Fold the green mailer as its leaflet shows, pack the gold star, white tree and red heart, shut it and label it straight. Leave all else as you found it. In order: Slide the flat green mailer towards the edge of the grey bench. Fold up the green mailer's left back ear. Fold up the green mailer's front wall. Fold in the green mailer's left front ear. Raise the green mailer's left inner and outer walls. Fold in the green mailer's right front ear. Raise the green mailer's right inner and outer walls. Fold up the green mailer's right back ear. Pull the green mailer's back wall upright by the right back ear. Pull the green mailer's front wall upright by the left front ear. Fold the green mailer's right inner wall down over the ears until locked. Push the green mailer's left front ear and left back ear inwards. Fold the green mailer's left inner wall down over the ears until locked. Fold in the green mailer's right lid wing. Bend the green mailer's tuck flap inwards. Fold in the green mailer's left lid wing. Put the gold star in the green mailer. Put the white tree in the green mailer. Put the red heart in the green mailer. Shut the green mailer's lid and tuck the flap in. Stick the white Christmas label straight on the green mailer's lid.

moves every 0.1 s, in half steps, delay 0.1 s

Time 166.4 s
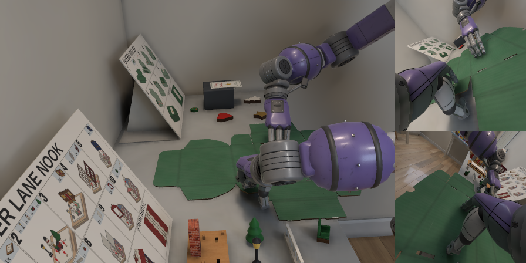C524 R553617479498600497486497401096t516489623i521606624m504606625r487607622e612568549 L528618430493596526523527407027t517483606i516424608m506456574r490460566e605567391

Rt497503500m499501501
hold
hold
L496502500
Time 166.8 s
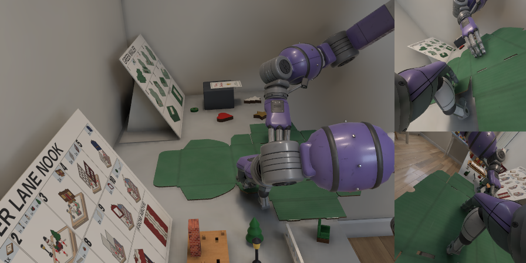C524 R553617479499600497486497401096t516490622i521606624m504606625r487607622e612568549 L528618430493596527524528407027t517483606i516424608m506456574r490460566e605567391

Rm500501501
L496502500
L498504498
hold
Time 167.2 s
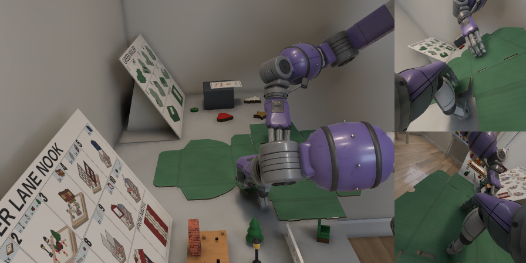C524 R553617479499600498486497401096t516490622i521606624m504606625r487607622e612568549 L528618430493596527524528407027t517483606i516424608m506456574r490460566e605567391

Rt497503501
hold
Rm500502501
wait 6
Rt496503500
Rm500503501
hold
R502522500 L498504502496500498500
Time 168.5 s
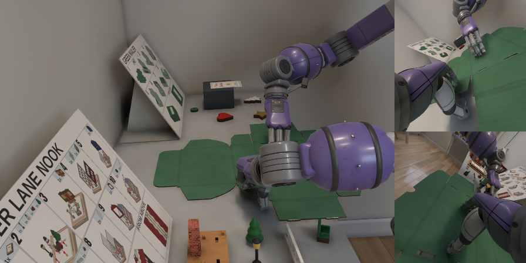C524 R553617479499600498486497401096t515490623i521606624m504606625r487607622e612568549 L528618430493596527524528407027t517483606i516424608m506456574r490460566e605567391

L496508512482502496500
Rm499503500 L496510524474504494500
L496506530e488492510
Rt498503500 L498498532500500500500e496500504
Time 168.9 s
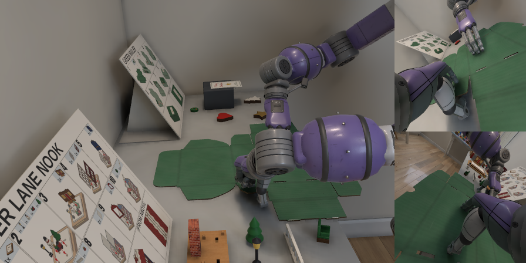C524 R553617479499600498486497401096t515490623i521606624m504606625r487607622e612568549 L528620433496599515523515404027t517483606i516424608m506456574r490460566e604566393

L498480526516500504500
Rt498502500 L498462526524500504500
L498456530516500502500
Rt498502501 L498460538t499500500
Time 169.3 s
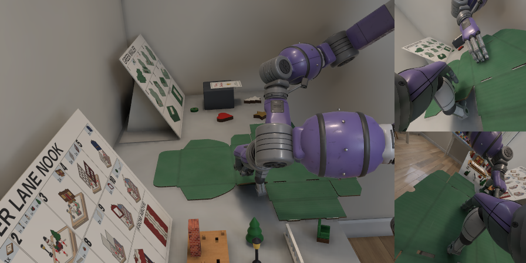C524 R553617479499600498486498401096t515490622i521606624m504606625r487607622e612568549 L528614439494597525522526406028t517483606i516424608m506456574r490460566e604567393

L498468548496500500500
L498478556494500498500
L498492560492500498500
Rt499502500m499504501 L498506558490500498500
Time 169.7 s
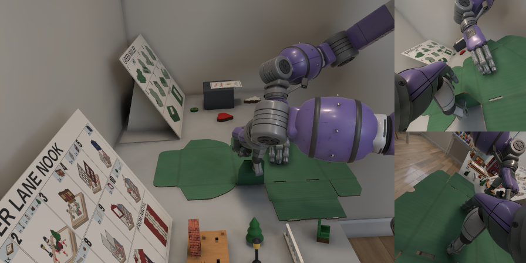C524 R553617479499600498486498401096t515490623i521606624m504606625r487607622e612568549 L528608449494597523523524405028t516483607i516424608m506456574r490460566e603567395

L500518558490500498500
L498528552492500498500
Rm499505501 L498536542
Rt499502501 L498528524t501500500
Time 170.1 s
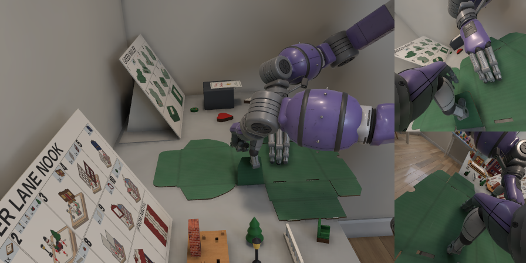C524 R553617479498600498486497401096t515490623i521606624m504606625r487607622e612568549 L528612460495598517523517404028t516483607i516424608m506456574r490460566e601566402

L498496490
Rm499505500 L496466460498500500500
Rt499502500 L496460440496500500500
L500462438496500498500
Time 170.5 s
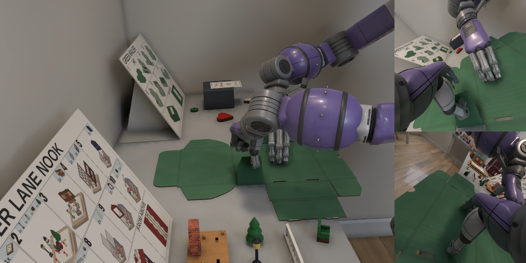C524 R553617479498600497486497401096t515491623i521606624m504606626r487607622e612568549 L528609457495599516523516404028t516483607i516424608m506456574r490460566e601566402

L504454442502500498500
L514450454506496500500
Rt500502500 L540470474508490502500
Rm498505499 L566492490510486504500e568540434
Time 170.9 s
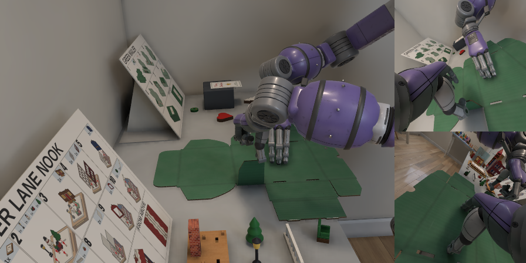C524 R553617479499600498486497401096t515491623i521606624m504606626r487607622e612568549 L530600446495598517525518405028t516483607i516424608m506456574r490460566e603565392

L586508500510484504500
L594514504512482504500
L600520508512480504500
Rt500502501 L602524510512480506500
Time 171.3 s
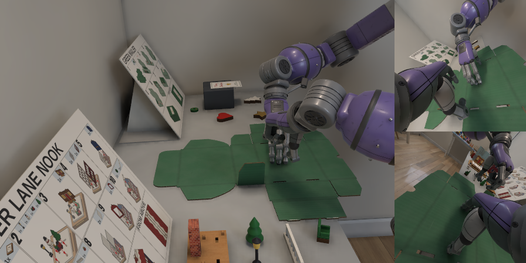C524 R553617479499600498486498401096t515490622i521606624m504606625r487607622e612567549 L548601446488597523536526410028t516483607i516424608m506456574r490460566e620574379

L602526510514480506500
Rm499505501 L600528510514480506500
Rm499504501 L598530512512480504500
L586530512510482504500
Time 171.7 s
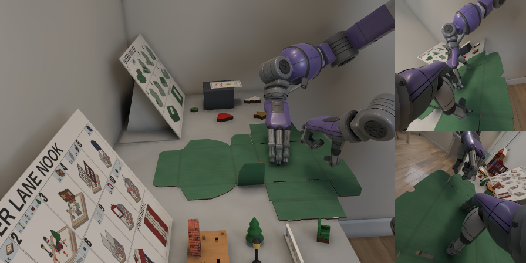C524 R553617479499600498486498401096t515490623i521606624m504609625r487607622e612567548 L570606449480593529547535419028t516483607i516424608m506456574r490460566e643581370

Rm499501501 L548518506506490502500e566512502
hold
Rm500500501
Rt501502500m500499501
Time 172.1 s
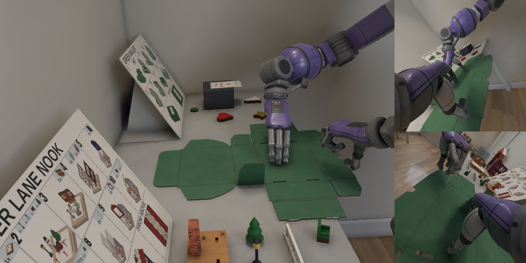C524 R553617479499600498486498401096t515490623i521606624m503610625r487607622e612568548 L579609450476592531552539424028t516483607i516424608m506456574r490460566e658583370

hold
Rm500498501
Rt500503501m500497502
Rm500496502
L516510502504496502500
Rm500496502 L544524504506490504500
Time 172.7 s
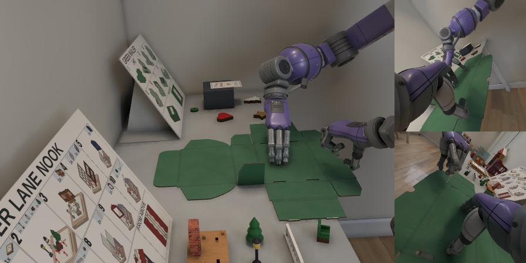C524 R553617479499600498486498401096t515489623i521606624m504609625r487607622e612568548 L579609450477592531552539424028t516483607i516424608m506456574r490460566e658583370

Rt500503501m500495502 L556538508508486504500
L550546508508486504500
L528548504506492502500
Rm501494501 L508554502502496500500
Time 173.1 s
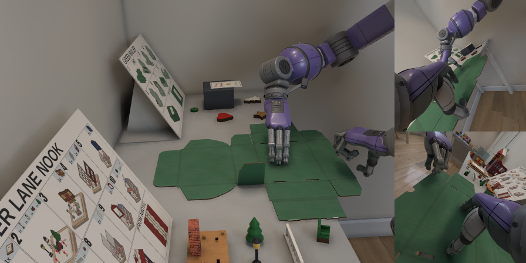C524 R553617479498600498486497401096t515489623i521606624m504609625r487607622e612568548 L588616451471590534557544431028t516483607i516424608m506456574r490460566e672584372

L480542500
Rm501493501 L460518500
L458490502492502494500
Rm500493502 L468466504482502484500
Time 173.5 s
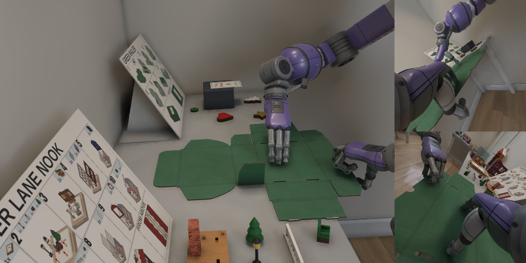C524 R553617478498600498486498401096t515489623i521606624m504608625r487607622e612568548 L586623452470589534558545432028t516483607i516424608m506456574r490460566e671585373

L472450504476498480500e452524538
Rm500492503 L466444502478498482500t499499500e438520534
Rm501492503 L456448500484494486500t498498499
Rm502491503 L446456500488486490500
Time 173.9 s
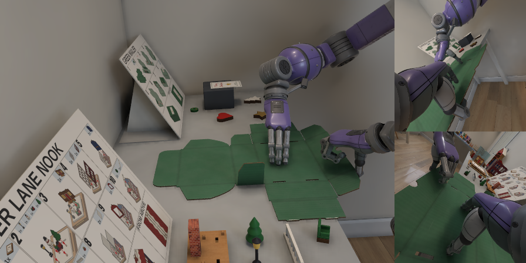C524 R553617478498600498486498401096t515489623i521606624m503608625r487607622e612568548 L580616452481596522562528427030t518485608i516424608m506456574r490460566e661589379

L440468498492478492500t497497498
L436480496492472494500
Rm502490502 L434496496494470494500t497497498
L436506496496470496500t496497498
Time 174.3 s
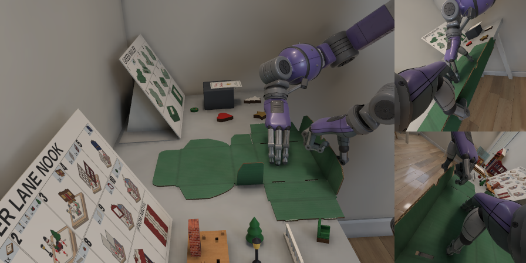C524 R553617478498600498486497401096t515489623i521606624m503608625r487607622e612568548 L570609451485598513573519435028t518484607i516424608m506456574r490460566e649591387

Rm503490502 L442516494498472500500
Rm503489502 L450522494498474500500
L478512496500488502500
L514492500502510504500
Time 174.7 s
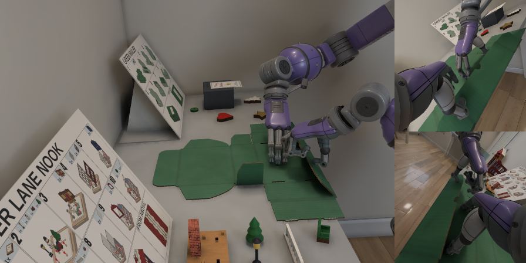C524 R553617478498600498486497401096t516489623i521606624m503608625r487607622e612568548 L558612450485599508586517451026t516481606i516424608m506456574r490460566e644593395

Rt499503500m503489502 L540486504502526504500t498500500
L552488504502530504500t499501500
L554498502504530506500
L552506496506528506500t501501500
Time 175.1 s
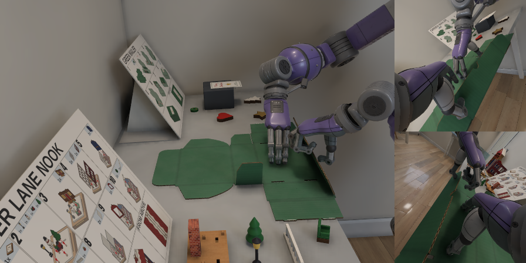C524 R553617478498600498486497401096t515489622i521606624m505605625r487607622e612568548 L565609451484598511578520441026t514481606i516424608m506456574r490460566e647592390

Rt500503501m501493502 L546514490506526506500t501501500
Rm501494502 L536516486506520504500t501502500
L524514488506514502500t501501501
Rm500495502 L514510490504510502500
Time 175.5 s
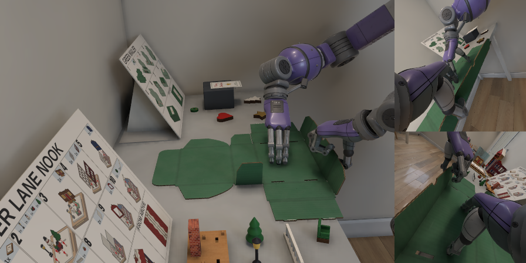C524 R553617478498600497486497401096t515489622i521606624m505603625r487607622e612568548 L574611449482597518566525429027t515482606i516424608m506456574r490460566e655589380

Rm500496502 L506506496
Rm500497502 L502504498
hold
Rm500498502
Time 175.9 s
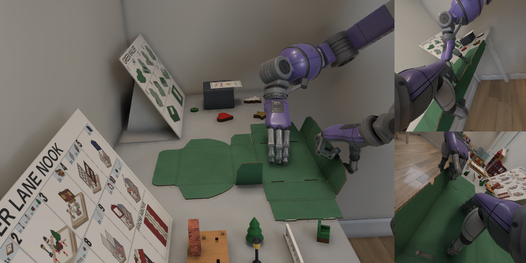C524 R553617478498600497486497401096t515489623i521606624m505604625r487607622e612568548 L577612448482596520562527427027t516483607i516424608m506456574r490460566e657587376

hold
Rm500499502
Rm499499502
hold
Rm499500502
hold
Rm499501501
hold
Rm499502501
Rm499502501
Rt501502500
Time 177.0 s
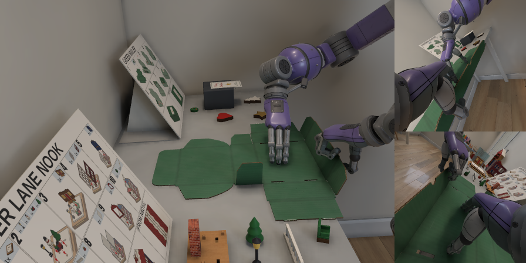C524 R553617479498600497486497401096t515490623i521606624m504604626r487607622e612568549 L577612448482596520562527427027t516483607i516424608m506456574r490460566e657587376

Rm499503500
hold
Rm499503500
hold
Rm499504501 L498502498500502500500
L496504478500512500500
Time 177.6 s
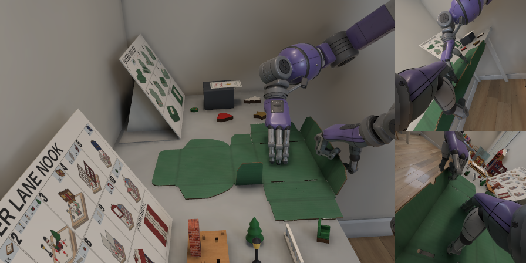C524 R553617479498600498486498401096t515490622i521606624m504605625r487607622e612568549 L577612448482596520562527427027t516483607i516424608m506456574r490460566e657587376

Rt502502501 L494508456500526500500
Rt502501501 L486506446500532500500
L478502452500534498500e460460458
Rm498505500 L462490474502536498500
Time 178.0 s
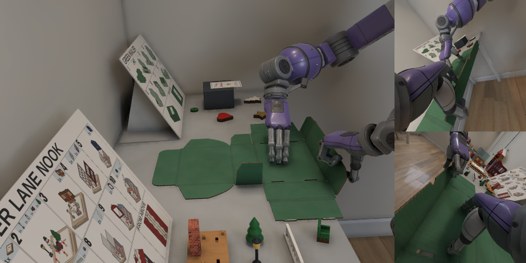C524 R553617479498600497486497401096t515490623i521606624m504605626r487607622e612568549 L575613440485596523548527417027t516483607i516424608m506456574r490460566e653581367

L450480498502538500500
Rm498506500 L450476520500540500500
L458476538500540500500
Rm498506500 L474480552500538500500t499500499
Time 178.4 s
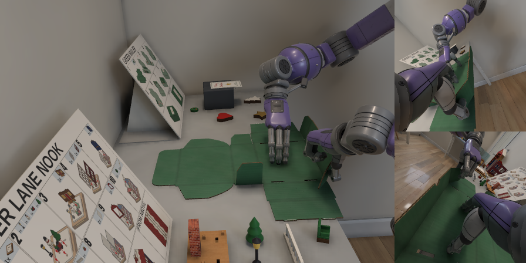C524 R553617479498600498486497401096t515491623i521606624m504605626r487607622e612567549 L567609441493596526524527407028t516483607i516424608m506456574r490460566e639577368

Rt502501500m498507499 L492488556500536500500
L508494558500534500500
L518500554500528500500t500499499
L526504546500520498500
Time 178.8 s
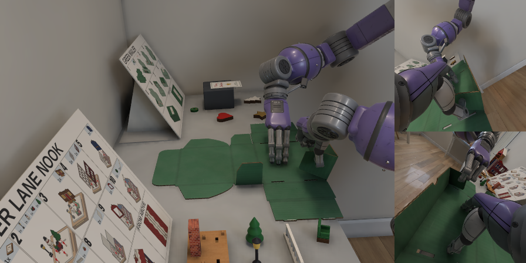C524 R553617479499600498487498401096t515491623i521606624m504608625r487607622e612567548 L566607452499596528499528404028t516483607i516424608m506456574r490460566e625577377

L524506536500514498500
Rm500502501 L504502504500500500500
Rm500501501 L476496468500486500500
Rt502501500m500500501 L472490444500476500500
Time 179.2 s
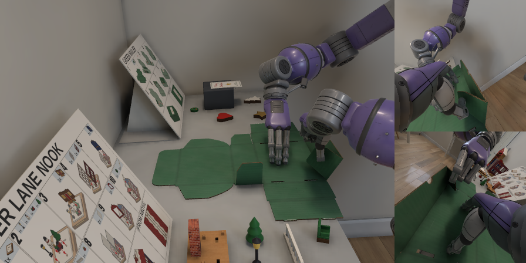C524 R553617479499600499486499401096t515490623i521606624m503610624r487607622e611567548 L569607456501596527494527404027t516482606i516424608m506456574r490460566e623578381

Rm500499501 L484482438500472500500
Rm500498502 L506468444500474500500
Rt502502501m500497502 L524458454500478500500t500501500
L526476450504482500500
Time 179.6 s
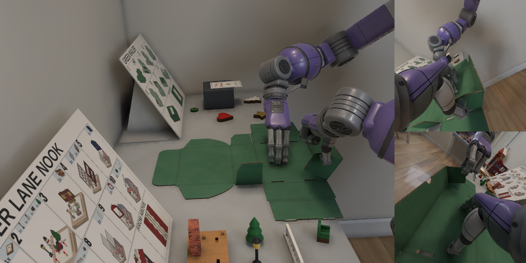C524 R553617479499600498486498401096t516490622i521606624m504610625r487607622e612567548 L568602445496596527511528405027t516482606i516424608m506456574r490460566e629576372

Rm500496502 L520506442508482502500
L516526436512482502500
Rm500496501 L512532440512482502500
Rm501495501 L508536444510482502500
